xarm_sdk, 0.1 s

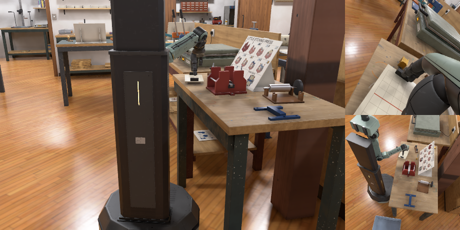R 409 -235 944, 0 0 -100, 100 6 0, 115, tips 20 -13 147, 31 125 149, 9 126 150, -13 49 80. Base. Camera -1507 -285 1300, 94 9 -32, 10 -100 0
arm.set_servo_cartesian([408.8, -234.9, 944.4, -180.0, -0.3, 93.5])
arm.set_gripper_position(850)
arm.move_thumb(19.5, -13.1, 147.4)
arm.move_index(31.0, 125.4, 149.1)
arm.move_middle(8.6, 126.0, 150.1)
arm.move_ring(-13.2, 48.5, 79.6)
base.move(0.0, 0.0, 0.0)

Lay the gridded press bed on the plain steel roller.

arm.set_servo_cartesian([406.9, -232.5, 930.8, -179.9, -0.3, 93.9])
arm.move_thumb(19.6, -13.2, 147.7)
arm.move_index(30.9, 125.4, 149.4)
arm.move_middle(8.6, 126.1, 150.1)
arm.move_ring(-13.2, 48.5, 79.7)
